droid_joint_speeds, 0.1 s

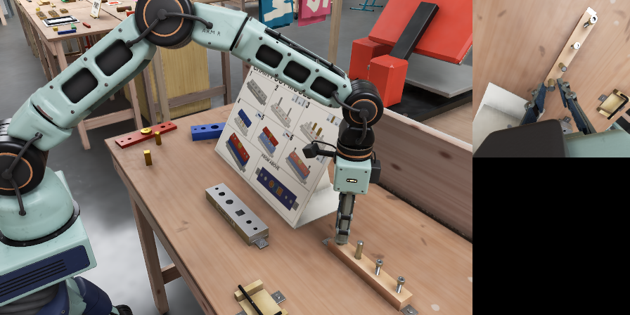R joints 14 51 -25 73 21 61 4, 564 -286 950, -1 0 -100, -70 -71 1, 32. Torso joints 393. Base. Camera 82 -696 1506, 42 74 -53, 86 -52 -4

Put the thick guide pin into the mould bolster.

[0.00, -0.01, 0.00, 0.01, 0.00, 0.00, 0.00, 0.77, 0.000, 0.000, 0.000, 0.00]
